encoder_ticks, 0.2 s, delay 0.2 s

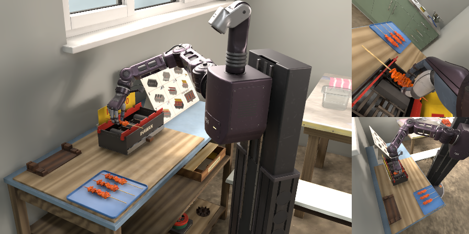R joints 78 101 -100 90 129 -51 -71, 338 -475 147, -1 -1 -100, 75 66 -1, 20, tips 13 21 105, 20 54 106, 6 54 106, -8 35 50, -18 34 45. Torso joints 688. Base. Camera 614 998 844, -31 -85 -41, -94 34 2
2940,3192,915,3075,3515,1466,1236,20,13,21,105,20,54,106,6,54,106,-8,35,50,-18,34,45,688,0,0,2048

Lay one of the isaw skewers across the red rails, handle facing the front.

2932,3172,890,3052,3535,1487,1202,5,13,29,103,20,50,105,6,50,104,-9,35,50,-18,34,45,688,0,0,2048
